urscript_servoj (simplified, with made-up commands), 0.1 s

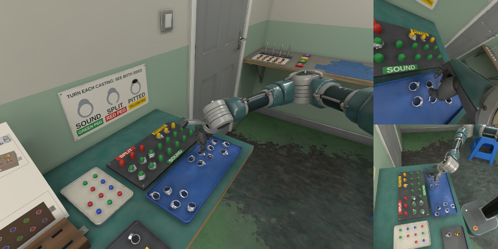R joints 71 59 -84 110 41 -92 105, 535 -291 47, 0 0 -100, 61 -79 0, 18, tips 15 24 125, 16 70 125, 7 43 74, -9 40 65, -22 39 59. Torso joints 667. Base. Camera 322 292 550, 35 -76 -55, -90 -43 1
servoj([1.2371, 1.0349, -1.4703, 1.9125, 0.7220, -1.6124, 1.8255])
rq_move(207)
set_thumb([0.015, 0.024, 0.125])
set_index([0.016, 0.070, 0.125])
set_middle([0.007, 0.043, 0.074])
set_ring([-0.009, 0.040, 0.065])
set_little([-0.022, 0.039, 0.059])
set_torso([0.667])
set_base([0.000, 0.000, 0.0000])

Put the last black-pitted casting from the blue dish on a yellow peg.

servoj([1.2118, 1.0241, -1.4782, 1.8939, 0.7001, -1.5903, 1.8366])
set_index([0.015, 0.070, 0.125])
set_little([-0.021, 0.039, 0.059])
set_base([0.000, 0.000, 0.0001])
